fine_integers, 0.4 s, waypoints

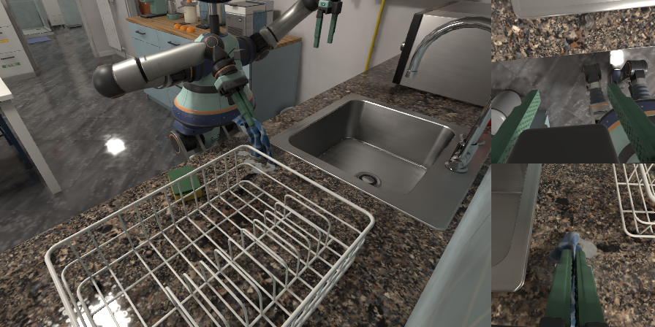R 494 -249 1022, 71 -3 -70, -6 -100 -1, 3. L 372 250 1119, -1 0 -100, 0 -100 0, 80. Camera 957 -718 1380, -58 55 -61, 69 72 -1
49381,-24939,102214,28868,-932,12122,341,37179,25003,111860,31392,-22,-192,8000

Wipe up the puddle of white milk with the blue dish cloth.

53579,-26587,96296,28524,-1141,12542,563,37208,25009,111856,31399,-23,-189,8000
